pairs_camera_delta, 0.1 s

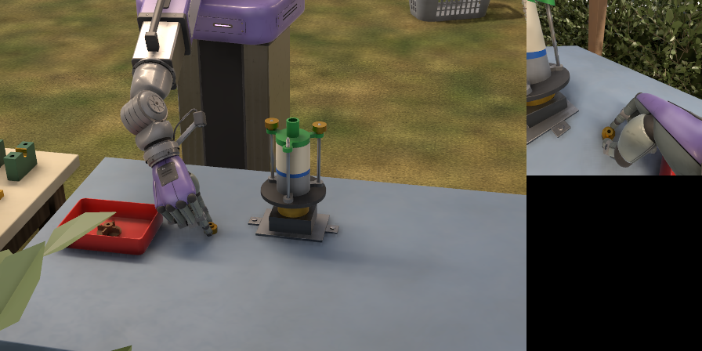R -101 87 1426, 45 77 45, 9 47 -88, 4, tips 15 30 121, 15 65 122, 7 33 77, -8 29 70, -17 31 61. Base. Camera 1561, -2 -88 -47

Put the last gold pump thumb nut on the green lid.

position x=-1 y=-12 z=-6 rotation rx=-0.1 ry=-0.7 rz=+0.2 grip=-4 thumb thumb_x=+0 thumb_y=+5 thumb_z=-1 index index_x=+0 index_y=-4 index_z=-1 middle middle_x=+0 middle_y=+0 middle_z=+0 ring ring_x=+0 ring_y=+0 ring_z=-1 little little_x=+0 little_y=+0 little_z=+0 | base forward=+0 left=+0 turn_left=+0.0
